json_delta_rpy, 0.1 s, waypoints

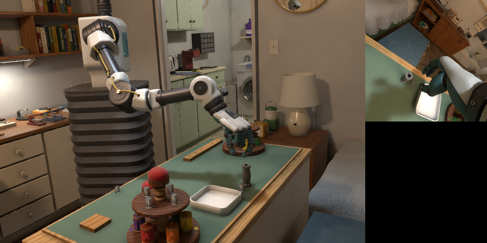R 544 -532 136, 0 0 -100, 88 -48 0, 26, tips 15 26 124, 24 67 126, 6 68 125, -10 40 66, -21 39 60. Base. Camera 485 -1511 479, -11 97 -24, 99 9 -7

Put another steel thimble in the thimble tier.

{"arm": {"position": {"x": 4.8, "y": -6.7, "z": -56.3}, "rotation": {"roll": 0.0, "pitch": -0.1, "yaw": 0.0}, "thumb": {"thumb_x": 0.1, "thumb_y": 0.0, "thumb_z": 0.0}, "index": {"index_x": 0.0, "index_y": -0.5, "index_z": 0.1}, "middle": {"middle_x": 0.0, "middle_y": 0.1, "middle_z": 0.0}, "ring": {"ring_x": -0.1, "ring_y": 0.2, "ring_z": -0.5}, "little": {"little_x": -0.5, "little_y": 0.7, "little_z": -0.9}}, "base": {"forward": 0.0, "left": -0.3, "turn_left": 0.0}}
